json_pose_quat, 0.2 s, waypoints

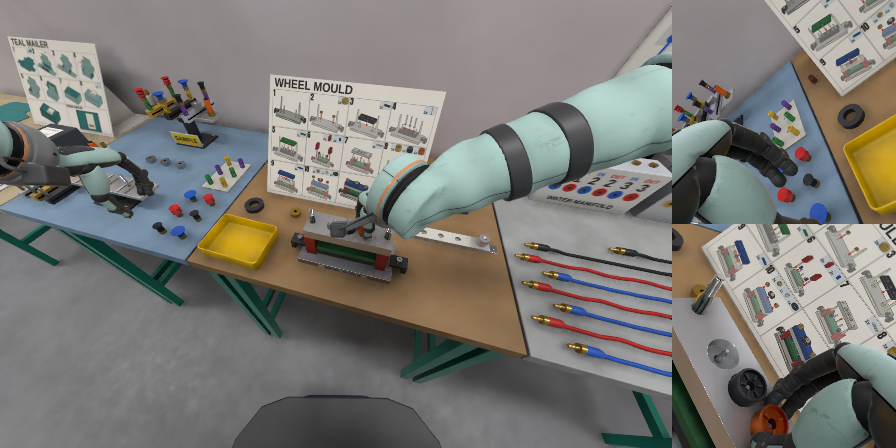R 456 -51 961, 1 2 -100, 100 8 1, 20, tips 14 22 104, 20 54 105, 5 55 105. L 437 330 1052, 0 0 -100, -100 0 0, 37, tips 13 -15 105, 20 -64 105, 6 -64 105. Base. Head 1 39. Camera 179 2 1303, 64 1 -77, 1 -100 0
{"right": {"position": [0.456, -0.051, 0.961], "rotation": [0.003, -0.677, -0.736, -0.012], "gripper": 0.020, "thumb": [0.014, 0.022, 0.104], "index": [0.020, 0.054, 0.105], "middle": [0.005, 0.055, 0.105]}, "left": {"position": [0.437, 0.330, 1.052], "rotation": [0.000, 0.707, -0.708, 0.002], "gripper": 0.037, "thumb": [0.013, -0.015, 0.105], "index": [0.020, -0.064, 0.105], "middle": [0.006, -0.064, 0.105]}, "base": [0.000, 0.000, 0.000], "head": [0.010, 0.676]}

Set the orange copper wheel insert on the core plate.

{"right": {"position": [0.457, -0.051, 0.961], "gripper": 0.024, "thumb": [0.014, 0.019, 0.104], "index": [0.021, 0.057, 0.105], "middle": [0.005, 0.057, 0.105]}, "left": {"middle": [0.006, -0.064, 0.106]}, "head": [0.012, 0.676]}
